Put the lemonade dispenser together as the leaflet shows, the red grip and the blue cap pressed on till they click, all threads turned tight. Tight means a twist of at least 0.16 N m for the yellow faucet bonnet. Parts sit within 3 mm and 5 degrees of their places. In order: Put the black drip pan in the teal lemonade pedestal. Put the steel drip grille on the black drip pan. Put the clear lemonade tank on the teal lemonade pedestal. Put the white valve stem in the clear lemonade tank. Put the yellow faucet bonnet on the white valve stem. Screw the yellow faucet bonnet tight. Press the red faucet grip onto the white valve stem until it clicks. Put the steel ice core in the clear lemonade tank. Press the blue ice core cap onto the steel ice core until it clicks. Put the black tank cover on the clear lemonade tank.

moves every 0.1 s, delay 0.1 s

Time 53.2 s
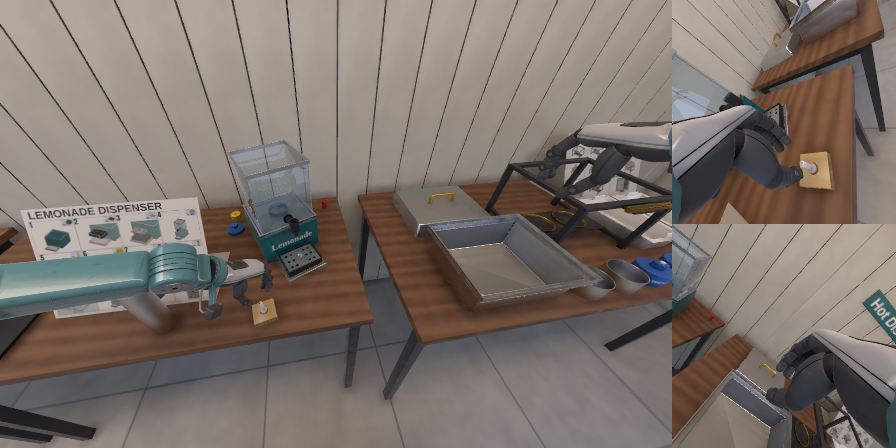C540 R600552338496595530487469594029t515525624i521568625m504569625e630557248 L453626328500600500441500419035t515479624i522428625m504428625e378555274 E506540

L500523500t501482496i499511497m500506498
L501521500t500497500i500503500m500503500
L500518500t501489497i499508498m500504499
L500515500t499506502i500497501m500500501
L500509500i500497501
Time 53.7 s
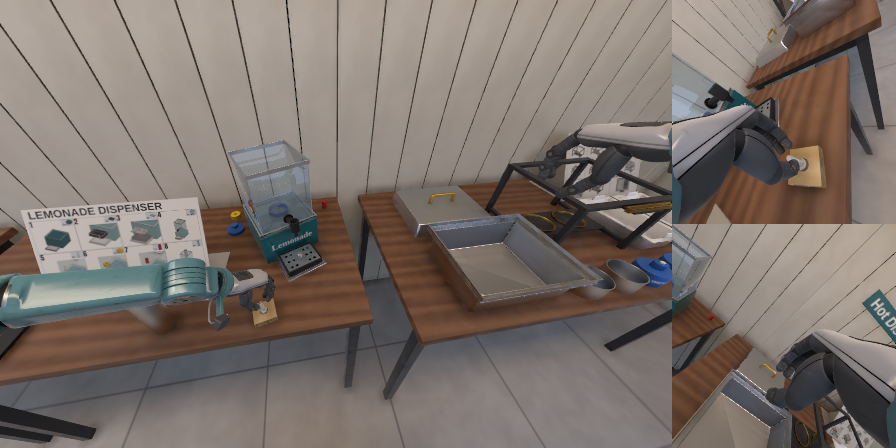C540 R600552338496595530487469594029t515525624i521568625m504569625e630557248 L453636328500600500440500420019t516468623i521436624m504433624e380560275 E506540

hold
hold
hold
Lt500494500i500505500m500505500
hold
Lt500494500i500505500m500505500
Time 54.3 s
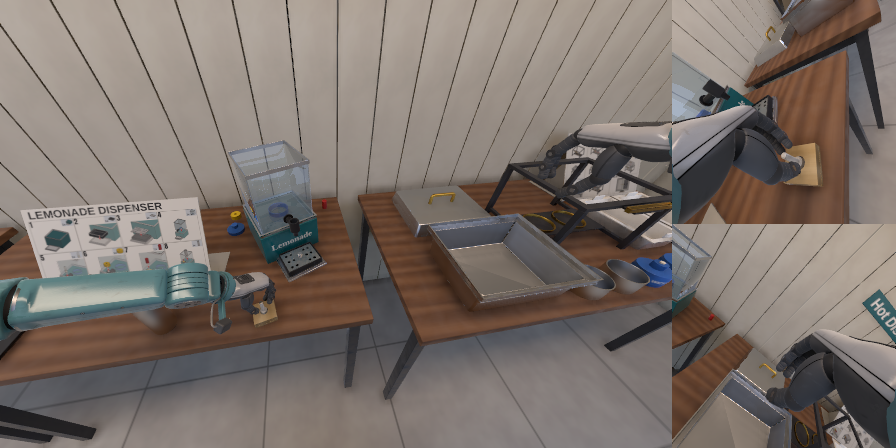C540 R600552338496595530487469594029t515525624i521568625m504569625e630557248 L453638328500600500440500420020t515470625i521435625m504435625e380561275 E506540

Lt500495500i500505500m500505500
Lt500495500i500505500m500505500
Lt500495500i500505500m500505500
Lt500495500i500505500m500505500
Lt500495500i500505500m500505500
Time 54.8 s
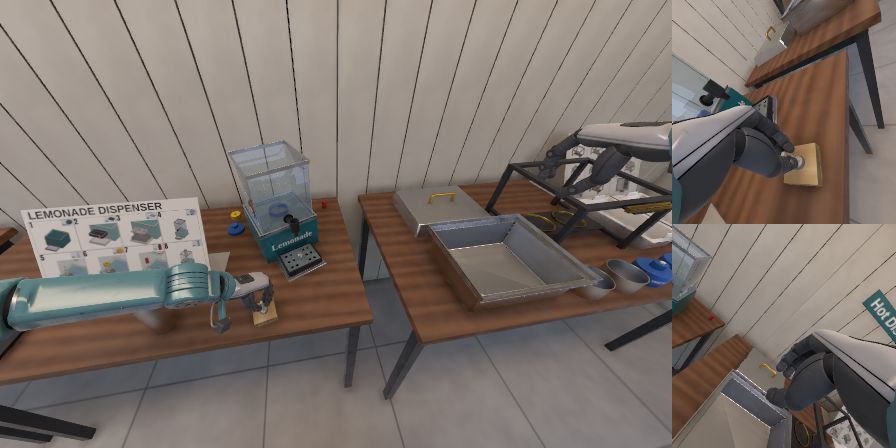C540 R600552338496595530487469594029t515525624i521568625m504569625e630557248 L453638328500600500440500420005t515463625i521443626m504443625e380561275 E506540

Lt500500499i500506500m499500500
Lt500496498i500502499m500501499
Lt501490496i500504497m500503498
Lt501487496i499504497m500504498
L500493501t501491497i500503498
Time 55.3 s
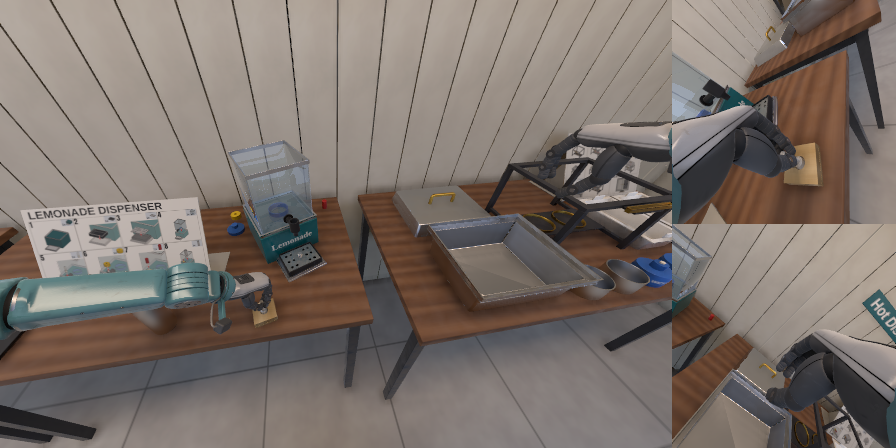C540 R600552338496595530487469594029t515525624i521568625m504569625e630557248 L453638328500600500440500420000t515460624i521447625m504444625e380561275 E506540

L501481503t500493498
L503471509501501500500t500494498m501505498
L507466517
L510464526500502500500
L513464535499502500500
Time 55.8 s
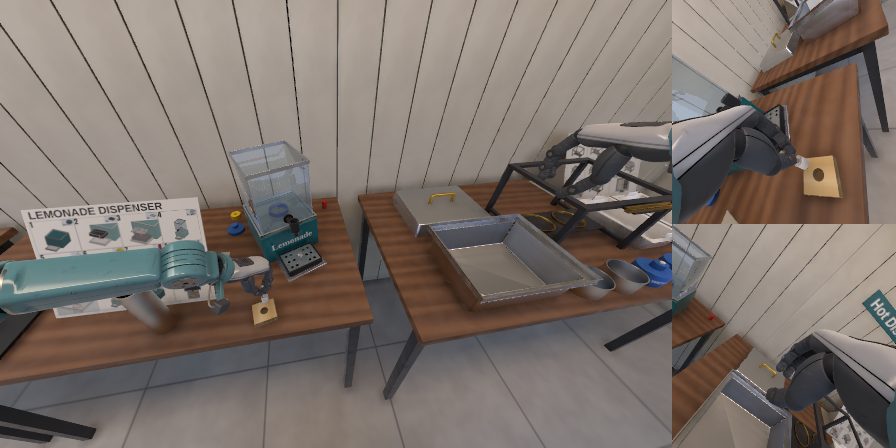C540 R600552338496595530487469594029t515525624i521568625m504569625e630557248 L455626333500600501439501421000t516459624i521448624m504444626e380557276 E506540

L515464540500502500500e518485526
L515464540500502500500
L515464540500502500500t499493498i499502500m500506497
L515464541500502500500
L515464541501503500500t499492497i499503499m501507497
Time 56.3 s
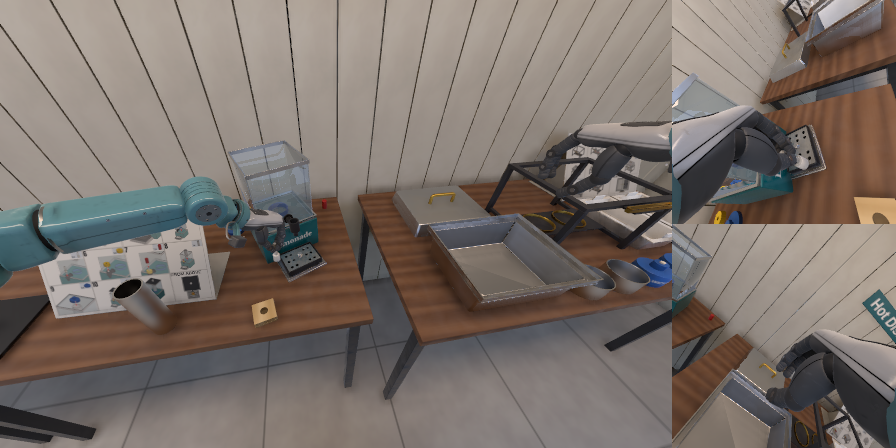C540 R600552338496595530487469594029t515525624i521568625m504569625e630557248 L463607354500600500436500423000t516459624i521448624m504444625e390550289 E506540

L515464540501503500500t500491496i500504498
L514466538t500490496
L513470535500501500500m500508496
L510482528500501500500e527491515
L506499518501501500500
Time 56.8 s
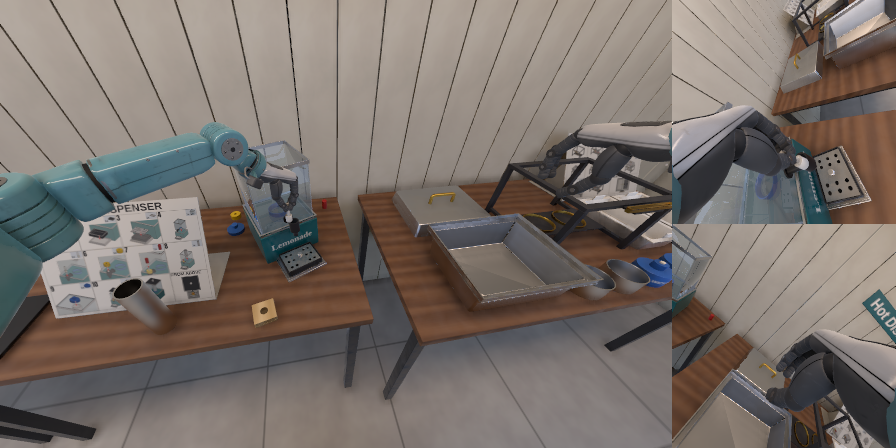C540 R600552338496595530487469594029t515525624i521568625m504569625e630557248 L470589374500600500433500426000t516458623i521449624m504444625e405544301 E506540

L503508509
hold
hold
Lt498491497
hold
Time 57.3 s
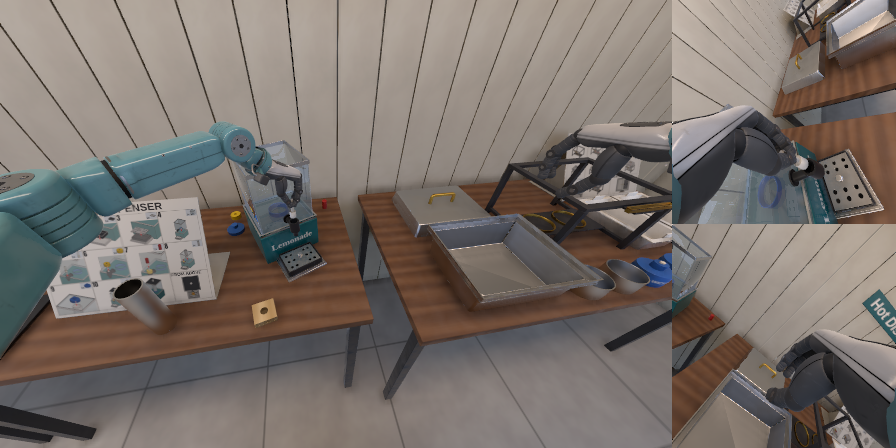C540 R600552338496595530487469594029t515525624i521568625m504569625e630557248 L471591377500600500433501426000t516458623i521449624m503444625e410544303 E506540

hold
L499503499502500499500
L498506498504500498500
L498508497504500498500
L499509497503500499500
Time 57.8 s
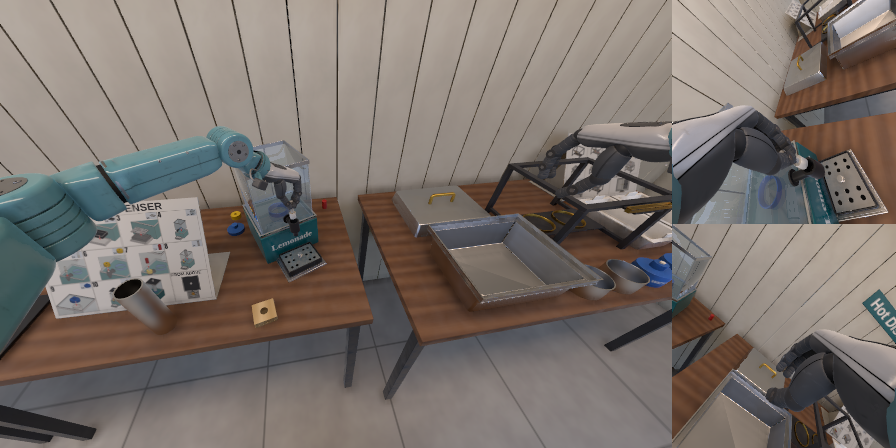C540 R600552338496595530487469594029t515525624i521568625m504569625e630557248 L471593377502600504433504426000t516458624i521449624m503444625e408545302 E506540

L500511498502500499500
L500512499
L500512500t497491497i499502500m501508496
L500512500
L500511500
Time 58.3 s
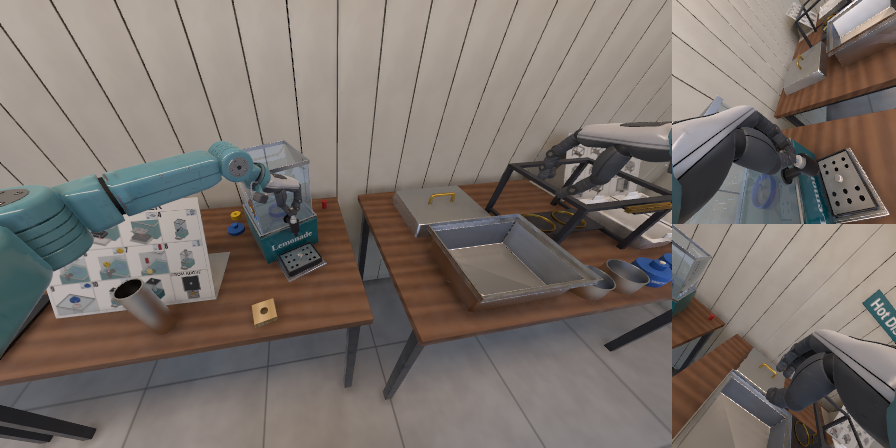C540 R600552338496595530487469594029t515525624i521568625m504569625e630557248 L471599376503600507433507426000t516457624i521449624m503444625e406548301 E506540

L500510500
L500507500
hold
hold
L500501500t499496498i500501499m501504498
L500500500t501500500i500499500m500501500
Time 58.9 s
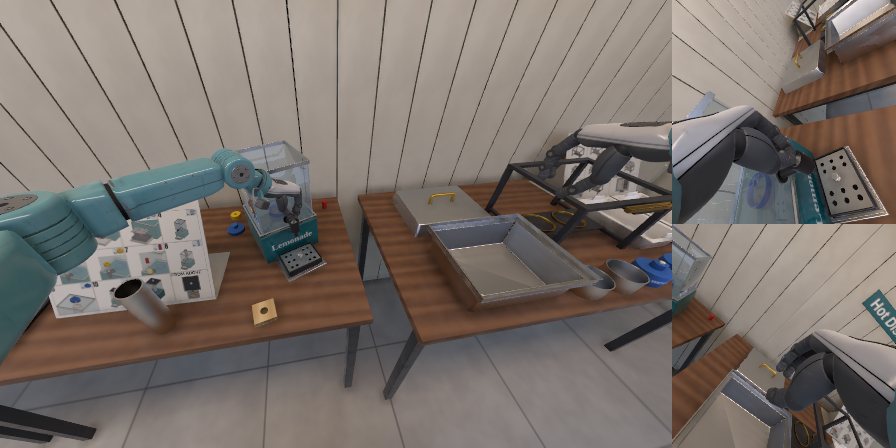C540 R600552338496595530487469594029t515525624i521568625m504569625e630557248 L471602376503600507433507426000t515458624i521449624m503444625e406550301 E506540

Lt500501500m500499500
L500499500t500502500i500498500m500498500
L500498500t499502500i500497500m500498500
L500497500t499503500i500496501m500498500
L500489499t500509500i500489501m500492499
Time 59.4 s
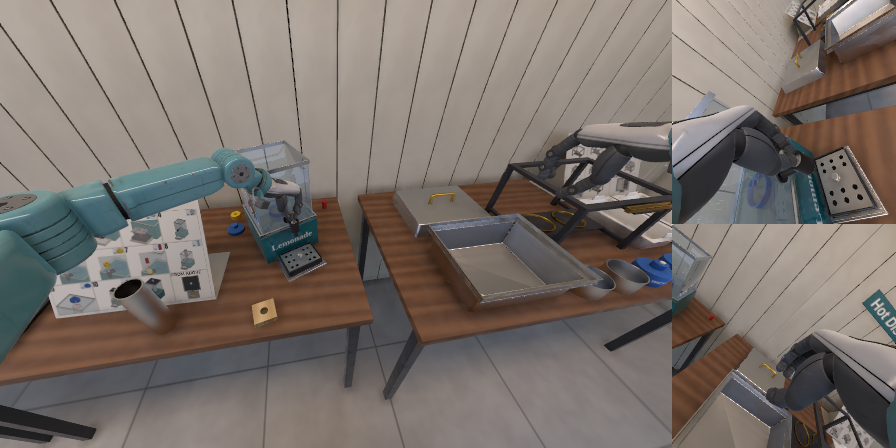C540 R600552338496595530487469594029t515525624i521568625m504569625e630557248 L471601376503600507433507426001t516460624i521448624m503441626e406550301 E506540

L500480498500499500500t500514500i500481500m501486498
L499471493500497500500t500518500i500474499m501482498e494482498
L499465487500495500500t500519500i499470498m502477498
L498460481499493500500t500516500i499473497m502478498
L497457476499491501500i499481497m502484498
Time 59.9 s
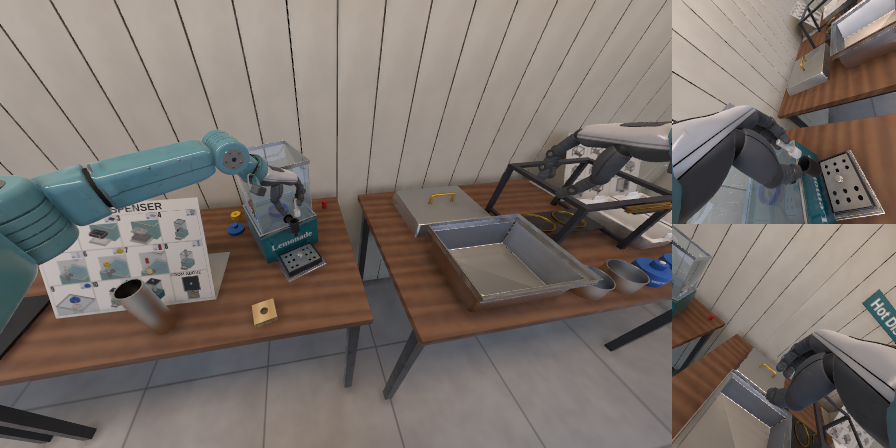C540 R600552338496595530487469594029t515525624i521568625m504569625e630557248 L471590373503600507436507424045t515479624i521420624m503419624e403544300 E506540

L494456474499489501500i498490499m502492499
L489458475498487500500t500502500i498498501m502499500
L480465479498485500500i498504502m502502501
L471473484498483500500i498508502m502505502e483485484
L463483490498483500500i498510502m501506502e481490482
